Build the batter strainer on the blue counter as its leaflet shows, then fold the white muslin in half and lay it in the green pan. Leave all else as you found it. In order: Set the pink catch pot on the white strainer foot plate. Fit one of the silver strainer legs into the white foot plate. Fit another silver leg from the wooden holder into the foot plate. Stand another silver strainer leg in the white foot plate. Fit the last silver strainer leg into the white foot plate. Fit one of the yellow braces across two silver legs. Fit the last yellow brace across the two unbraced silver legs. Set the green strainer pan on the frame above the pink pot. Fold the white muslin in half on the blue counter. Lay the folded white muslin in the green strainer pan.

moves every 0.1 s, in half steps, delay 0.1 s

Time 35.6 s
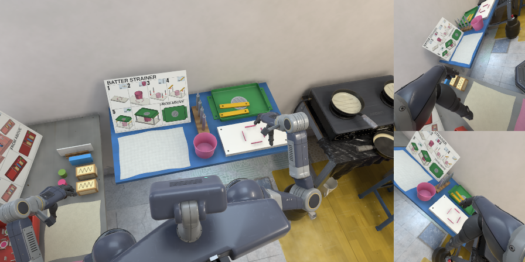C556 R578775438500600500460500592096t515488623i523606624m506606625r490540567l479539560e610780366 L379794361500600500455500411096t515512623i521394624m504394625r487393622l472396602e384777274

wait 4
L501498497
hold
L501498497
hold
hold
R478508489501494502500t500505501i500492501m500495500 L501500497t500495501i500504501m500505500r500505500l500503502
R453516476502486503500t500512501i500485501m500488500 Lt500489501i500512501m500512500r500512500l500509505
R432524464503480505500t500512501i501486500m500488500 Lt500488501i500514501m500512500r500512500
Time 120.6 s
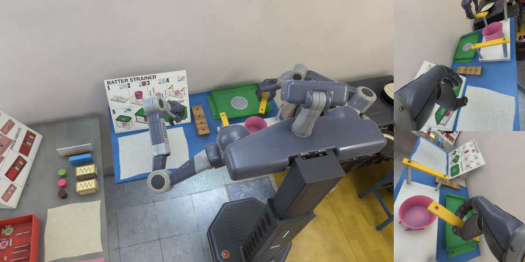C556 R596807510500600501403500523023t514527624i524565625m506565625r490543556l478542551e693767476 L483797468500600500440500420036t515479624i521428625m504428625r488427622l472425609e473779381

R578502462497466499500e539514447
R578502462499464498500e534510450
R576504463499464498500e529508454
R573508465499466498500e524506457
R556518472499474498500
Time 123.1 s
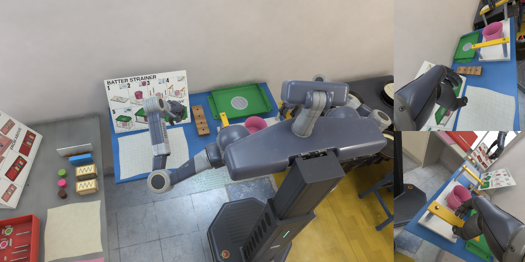C556 R624819495498600499403498475023t514527624i524565625m506565625r490543556l478542551e705778454 L483797468500600500440500420036t515479624i521428625m504428625r488427622l472425609e473778381

R502510499
R502510499
R502508499
R502498499
hold
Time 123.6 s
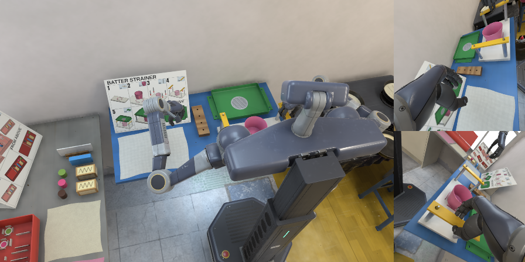C556 R624820495498600499403498475023t514527624i524565625m506564625r490543556l478542551e704779453 L483797468500600500440500420036t515479624i521428625m504428625r488427622l472425609e473778381

hold
hold
hold
hold
Rt500509498i499496499m500495498
R502498499t501500500i500499500m500499500 L502496499
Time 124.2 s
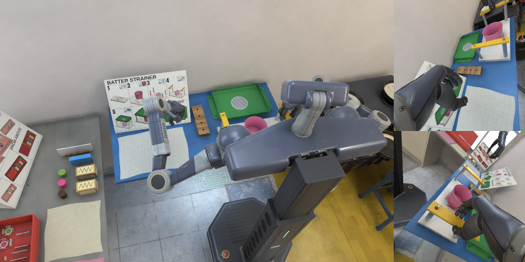C556 R624820495498600499403498475023t514527624i524565625m506565625r490543556l478542551e704779453 L483797468500600500440500420036t515479624i521428625m504428625r488427622l472425609e473778381

R502496499t500499500i500502500m500502500
R501492497t500498500i500503500m500503500 L504496502
R501476497t500497500i500504500m500504500 L518498519501506502500
R500458500t500496500i500504500m500506500r500499502l500499501 L532502541504514502500
R497450514t500497500i500504500r501497503l501497503 L549506561504518502500
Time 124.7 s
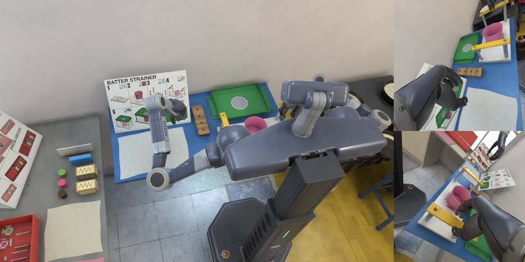C556 R624816495498600499403498475031t515523624i524569625m507569625r490542556l478542551e705778454 L486796471499600500437500422036t515479624i521428625m504428625r488427622l472425609e472778383

R492454532503500501500t500499500r500498506l500499504 L559508576504522502500e486494575
R484472554506502501500r500499504l501499503e483476546 L562508581505524504500e488488583
R479490572506500501500r500500503l501499505e474482554 L565508582508524504500e495490585
R476500579508500502500r500500502e466488557 L564506580507524503500e502492588
R476502582508502502500r500500502l500500504e462490555 L563506578507524503500e508490591
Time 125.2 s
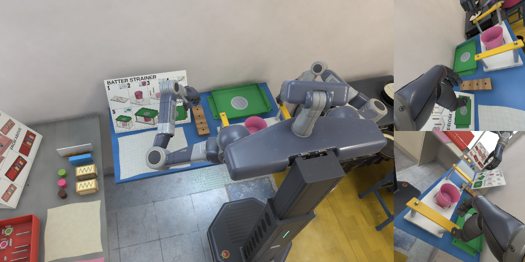C556 R620808510498600503403499475036t514521624i524572625m507573625r490540562l479539557e701772464 L502799493497600505422501438036t515479624i521428625m504428625r488427622l472425609e469776404

R476500582508502502500r500500502l500500502e458490552 L563506578507522503500e514488592
R474500580508502502500r500500502e454490550 L564508580507522503500e522488594
R474500580510502500500r500500502e453490549 L564508580507524503500e531490592
R476502582510500500500e449488546 L561506579508524504500e536486592
R477506576508500502500e449490542 L560508578508524504500e542484587
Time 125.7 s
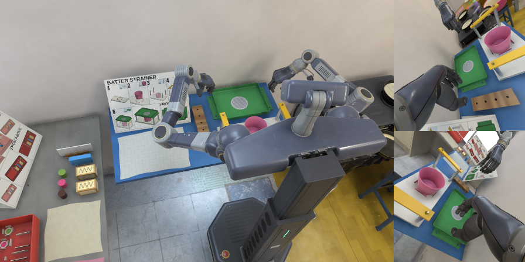C556 R613809533497599510403499477036t514521624i524572625m507573625r490540565l479539560e690769478 L519801517496599511410501457036t515479624i521428625m504428625r488427622l472425609e474773430

R478510571508502502500e450494536 L559512573507524503500e549486583
R481520561508502502500e453500530 L553524563507522503500
R486530551508500502500 L542538551507520503500
R489544537 L530554538504512502500
R491556526 L521568527
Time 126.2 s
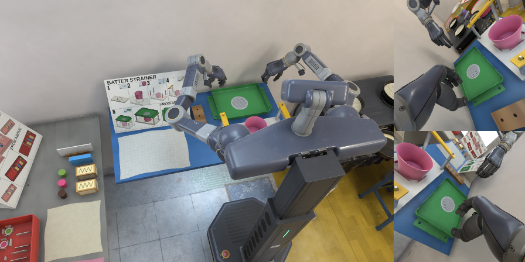C556 R608815551496599516403499477036t514521624i524572625m507573625r490540566l479539560e677768488 L533808535496599516403500477036t515479624i521428625m504428625r488427622l472425609e487770450

R493568514 L512582514
R496578505 L504594502e522542500
R500582500 L501600497e519540497
R501578497 L501596497e523536499
R501562497 L501578497e523530502
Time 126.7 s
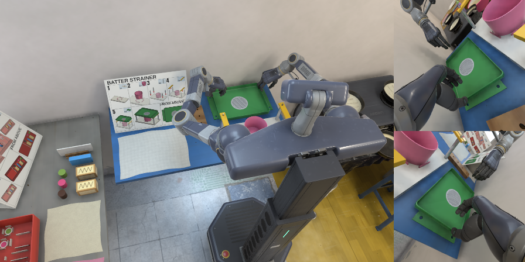C556 R607836555496599516403499477036t514521624i524572625m507573625r490540566l479539560e669777488 L535834538496599516403500477036t515479624i521428625m504428625r488427622l472425609e494780452

R501542497 L501554497
R501520497 L501528497
hold
hold
hold
hold
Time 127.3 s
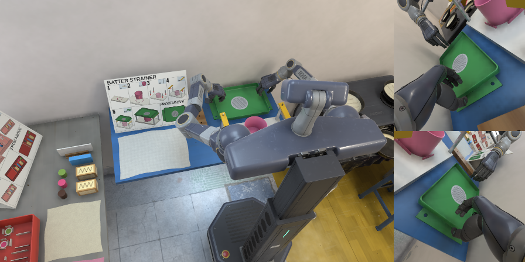C556 R607844555496598517403500477036t514521624i524572625m507573625r490540566l479539560e666781488 L535844538496598517403500477036t515479624i521428625m504428625r488427622l472425609e497785452

L501498497
hold
R498498497
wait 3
R503520493502502499500t501505500i500495500m500495500 L502520496500502500500t500495500i500505500m500505500r500505500l500504500
R504540492502504499500e493512497 L503542498
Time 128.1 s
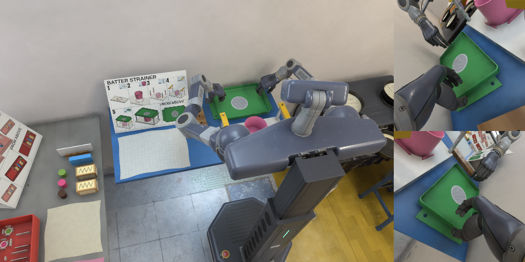C556 R606844555496598517403500477036t514521624i524572625m507573625r490540566l479539560e666781488 L535844538496598517403500477036t515479624i521428625m504428625r488427622l472425609e497785452

R503546493t500505500i500495500m500495500 L503546498500502500500t500495500i500505500m500505500r500505500l500504500
R501538497t500504500i500495500m500495500 L501538497t500496500i500506500m500505500r500505500l500505500
R501522497t500504500i500495500m500495500 L499524496t500496500i500505500m500505500r500505500l500505500
R501506497t500504500i500495500m500495500 Lt500496500i500506500m500505500r500505500l500505500
Rt500504500i500495500m500495500 Lt500496500i500506500m500505500r500505500l500506500
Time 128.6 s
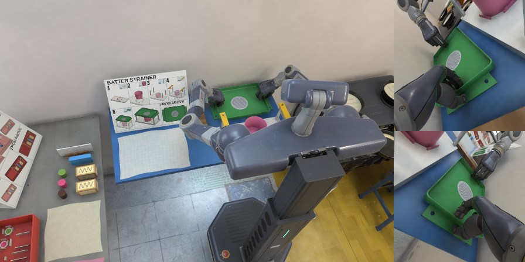C556 R607854554496598517402500479021t515528624i524564625m507564625r490540566l479539560e664784486 L536854538496599517402500479021t515472624i521436626m504436625r488435622l472432610e502788453

Rt500504500i500495500m500495500 Lt500496500i500506500m500505500r500505500l500506500
Rt500504500i500495500m500494500 Lt500496500i500506500m500505500r500505500l500506500
Rt500504500i500495500m500494500 Lt499496500i500506500m500505500r500505500l500506500
Rt500505500i500495500m500494500 Lt499496500i500506500m500505500r500505500l500506500
Rt500505500i500494500m500495500 L499498498t500495500i500502499m500505500r500506500l501506500
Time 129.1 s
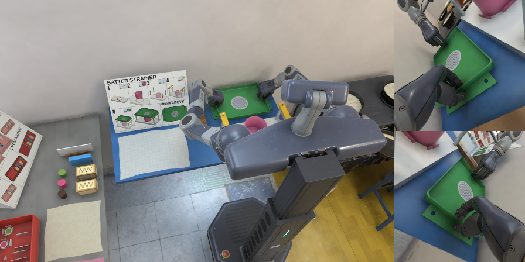C556 R607854554496598517402500479007t515534624i524556626m507556626r490540566l479539560e664784486 L536854538496599517402500479007t515466624i521445626m504444625r488443622l472442610e501788453

Rt500505500m500499500 Lt500495500i500501499m500501500
Rt500505500i500499499 Lt500495500i500500499r500501499
Rt501513495i498493497m499492496r500500499l500500499 Lt501493498i500508498m500503499r500502499l500504499
R501498497t503525488i496486494m498485492r500500497l501500497 Lt502480491i499515494m500508496r501504498
R501492497t504533481i495480491m498480488 L498494497t504469484i498522490m501511495r501505498l500503500
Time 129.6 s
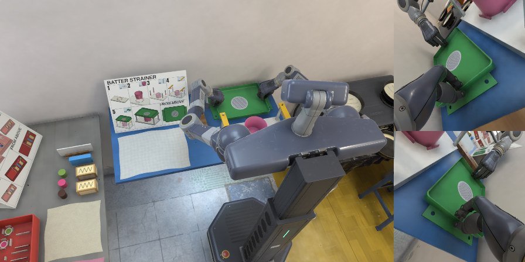C556 R607854554496598517402500479000t515540625i524553626m507554626r490540566l479539559e664784486 L536854538497599517402500479000t515461625i521447626m504446626r487447622l473448609e502788453

R501468497i495481491r500500497l501501497 L498470497t505466481i496523489m501511494r501505498
R501438497r500500497l501500497 L498440497i496523489
R502414496l500500498 L499414498t504467482e474466501
R502400496t505532483r500500497l500500498e524456510 L499400496e469458504
R502396499e521450513 L499396496e476456507
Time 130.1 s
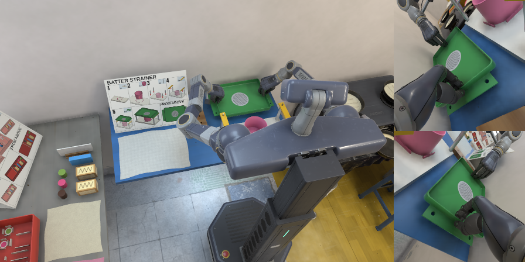C556 R607843554496598517402500479000t515541624i523552626m506552626r490540561l479539555e668781487 L536843538496598517402500479000t516460624i522448626m504448625r488448622l473451609e497785452

R502396499r500501497l500501498e513452513 L499396498e482458510
R501396497e511452512 L499396498e486456512
R503400493e510454510 L500400493e487456509
R505414479r500501499l500501499e518464502 L504414478e482466498
R511434459 L508434458e475480485
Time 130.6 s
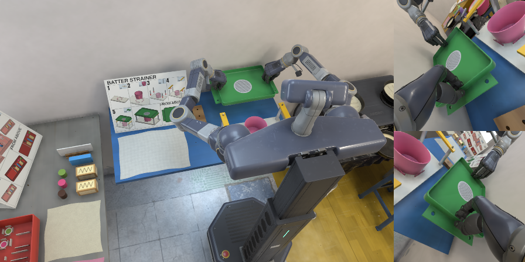C556 R607815554496598518402500478000t515540624i523552626m506552626r490540557l479540552e674768489 L536815538496598517402500479000t516460624i523448626m504448625r488448622l473451609e491773453

R516460434 L513460433e468500466
R522480415r499501499l500501499 L518482413e464516450
R524494404 L523496402i496524488r501505498e464524443
R525498401 L523498398e467524440
R525500398 L523500398e472524441
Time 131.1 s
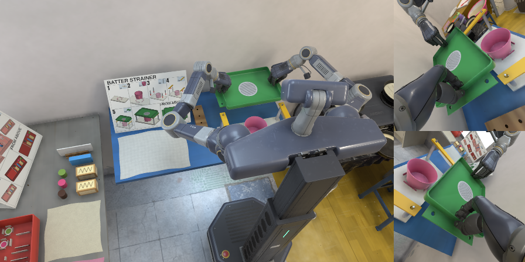C556 R611806536496598518402500479000t515540624i523552626m506552626r490542556l478542551e689767479 L540806520496598518402500479000t515460624i522448626m504448625r488448622l473451609e482774442

R525500398 L523502398e477522441
R524500399 L523500398500498500500e481520440
R524500399497498499500 L523500398e484520441
R525502401 L521502399e488520443
R522506408 L521506406497500499500e491518448
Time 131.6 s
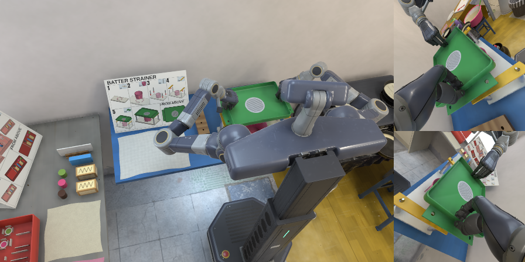C556 R618806508496598518402500478000t515541624i523552626m506552626r490542556l478542551e703771462 L547806492496598518402500478000t515460624i521448626m504448625r488448622l473451609e475780425

R515518437 L514518435
R508526468 L506528467
R504520488 L500520490
hold
hold
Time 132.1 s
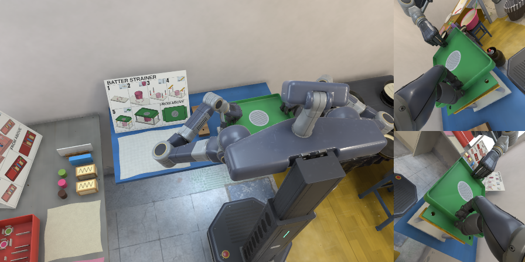C556 R621811494496598517402500478000t515541624i523552626m506552626r490542556l478542551e707776450 L550810478496598517402500478000t515460624i521448626m504448625r488448622l473451609e475785415

hold
R501498497 L501500497
R501502497 L498504501
R499508498500502500500 L495506503
R500510500 L497508502500502500500
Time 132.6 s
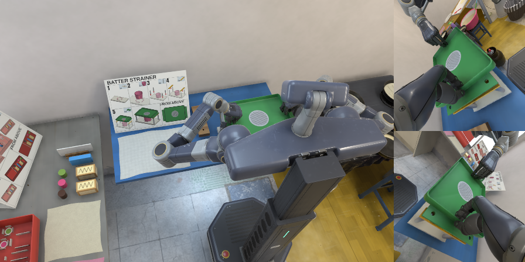C556 R621811494496599517403500478000t515540624i523552626m506552626r490542556l478542551e707776449 L550811478496598517402500478000t515460624i521448626m504448625r488448622l473451609e475785415

R502508499 L498510501
R501508497 L499510498
R501510497 L499510498
R502510499 L499510498
R502508499 L499510498
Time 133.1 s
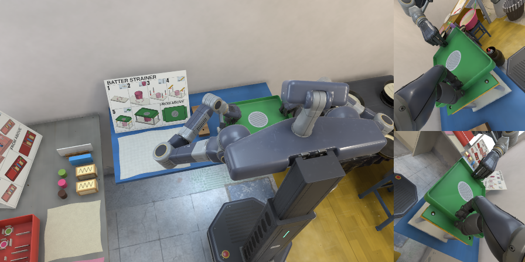C556 R621814494496599517402500479000t515540624i523552626m506552626r490542556l478542551e707778448 L549814479497598517402500479000t515460624i521448626m504448625r488448622l473451609e475787414

R502510499 L499510498
R502510499 L499508498
R501506497t504531483m499482489r500501500 L499506498
hold
R500500500 L499500498
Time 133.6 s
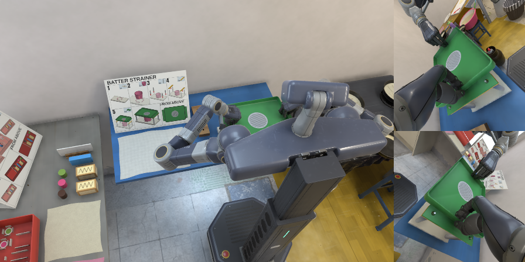C556 R621816494496598517402500479000t515540624i523552626m506552625r490542556l478542551e707779448 L550816478497598517402500479000t515460624i521449626m504448625r488448622l473451609e476788413

hold
hold
L499500498
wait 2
R501498497t502520492i498488495m499489494 L499498498t503479491i498515494m500506497r500503499
Rt500504499i500498499m500498499 Lt500496499i500503499m500501500r500501500
R502496499t500499500i499501500m500501500 L499496498t500501500i501499500m500499500r500499500l500499500
R502494499t500498500i499503500m501502500 L499492498t500502500i501498500m500498500r500497500l500497500
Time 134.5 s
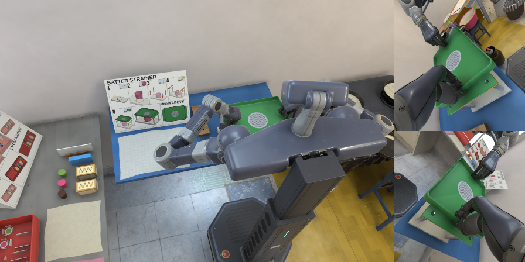C556 R621816494496599517402500479000t515539624i524552626m505553626r490543556l478542551e707779448 L550816479497598517402500479000t515461624i520448626m504447626r488447622l473451609e476788413

R501488497t500497499i499503499m500503499 L499470498t500503499i500496500m500497499r500496500l500496500
R501478497t500494500i500508500m500506499r500499501l500499501 L499446498500498500500t500505500i500491500m500494500r500493500l500493500
R499470498t500486500i501517500m500515499r500497503l500500503 L502442499499492498500t500514500i500481498m500488500r500486500l499480500
R499464498t500489501i500513500m500513500r500498506l500499503 L504452502499484498500t500521500i500474498m500480500r500484499l500475500
R497462499i500506499m500507500l501498505 L504472507499474498500t500525500m500477500r500481500l500474500
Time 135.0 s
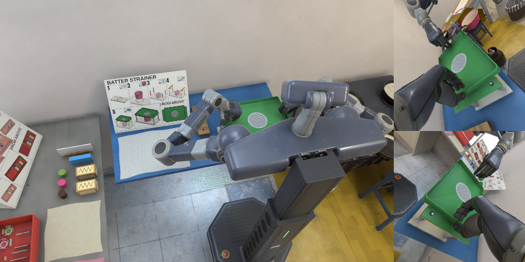C556 R621812494496598517402500479016t515532624i523564626m506562625r490541557l478541552e707777449 L549806479496599517403500476014t515469624i521439626m504439625r488438622l472441610e474784417

R494462506500502500500t500497500r500500503l501499503 L504490509499466498500t500521500i500480500m500477500r500479500l499478499e496490505
R489470512499508498500i500499500r500500502l500500503 L504498509499464498500r500483500l500486498e498494504
R486480519497514499500r500500502l500500502 L504500509499464498500e498500504
R482490524498516501500r500500502 L505500511499464496500e503502508
R481496530498516501500r500500502 L504498509499464496500l500497499
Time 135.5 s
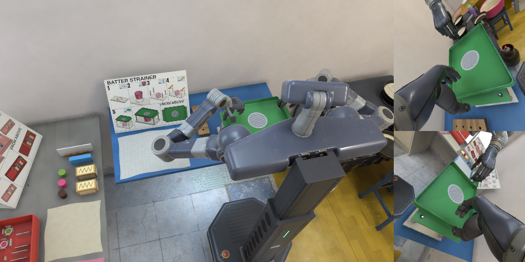C556 R619803497498599516401500484030t515524624i523569625m506570625r490540563l478540557e706772455 L550803482493599514415501448071t515496624i521410625m504410625r488410622l472410609e474781419

R478498532498516501500r500500502l501500501 L504498509499464498500
R478498532498516501500e487486531 L504498509499464498500
R478498532497518499500l500499501 L504498509499464498500
R480500531497518499500l500499501 L504500509499464498500
R479500529498516501500 L504500509501464497500
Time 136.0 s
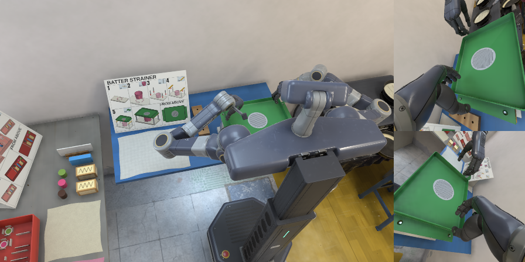C556 R613803506500599513400500500030t515524624i523569625m506570625r490540566l479540559e703769463 L551803485492599510438503422072t515497624i521410625m504410625r488410622l472408608e476781424

R479498529498516501500 L504498509501466497500
R478496532498518501500 L504498509499466498500
R478498532498518501500 L504500509499464498500
R480498531498516501500 L504500509499464498500e520494540
R480498531498516501500 L504498509498464497500e520492540
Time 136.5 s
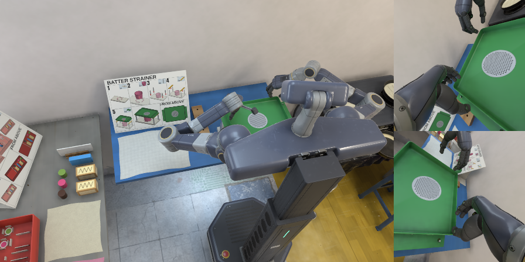C556 R607803515501599510401500517030t515524624i523569625m506570625r490540566l478539560e698768470 L552803488491599506468503405072t515497624i521410625m504410625r488410622l472408608e480782434

R479498529497516499500 L504498509498464497500
R479500529497518499500e479486526 L504498509499464498500
R478498532498518501500e476488526 L501498509499464498500
R478498532498516501500e480488523 L503498508499464498500
R479498529498516501500e475490524 L504500509499464498500e524484539
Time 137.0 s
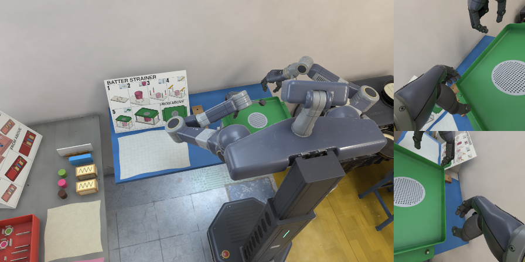C556 R601803524503600507405500533030t515524624i523569625m506570625r490540566l478539560e692765477 L553802491493600502502502400072t515497624i521410625m504410625r488410622l472408608e487781444

R480498528498516501500 L504500509499466498500e519468538
R482498524498514501500 L502500511499466498500e516464535
R486498519500512500500 L503498508499466498500e518466534
R490498514500508500500 L502498506499472498500e518474527
R494498509500506500500 L502498503499480498500e510480518
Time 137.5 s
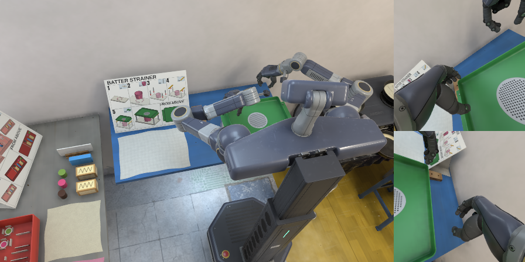C556 R596802532503600505411500545030t515524624i523569625m506570625r490540566l478539560e686762483 L554802494495600498535500406072t515497624i521410625m504410625r488410622l472408608e493774454

R495498503
L499498498500498500500
R498500497500500500500 L499500498
hold
R501498497
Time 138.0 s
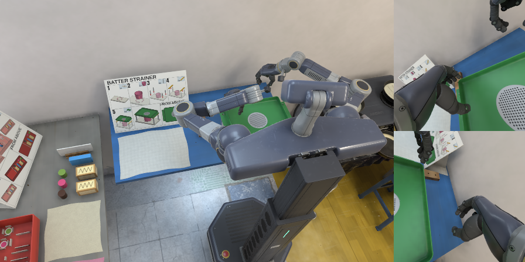C556 R595802534503600504412500548030t515524624i523569625m506570625r490540566l478539560e685762484 L554802495496600497544500410072t515497624i521410625m504410625r488410622l472408608e495771457

hold
hold
L498500497
hold
hold
hold
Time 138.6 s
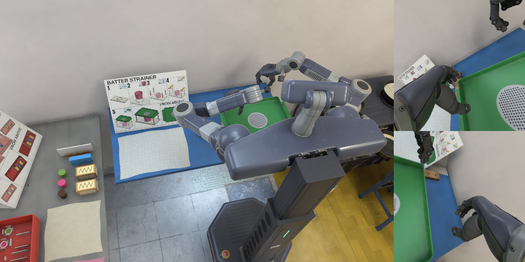C556 R595802534503600504412501548030t515524624i523569625m506570625r490540566l478539560e685762484 L554803495496600497544500410072t515497624i521410625m504410625r488410622l472408608e494771457

Rt500499501i500502501
Rt500492502i500511502m500506501r500499505l501500501
Rt500479502i499521502m500518502r499502527l502497513
Rt501471499i498530498m499529501r498529550l499509537
Rt501473497m498524500r498555548l494542546
Ri499514497m498519498r499562524l491566526
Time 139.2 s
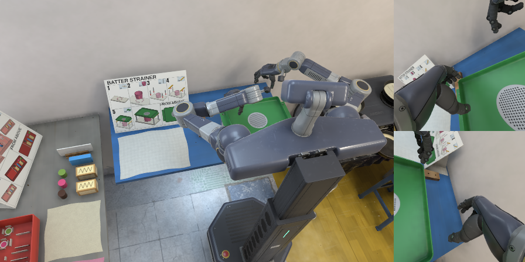C556 R595802534503600504412501548081t515499625i522597626m505593627r489554609l479541589e685762484 L554803495496600497544500410072t515497624i521410625m504410625r488410622l472408608e494771457

Rr500534505l492552504
Rr500515498l499523494
Rr500507499l501508496
B500501503
B501504511
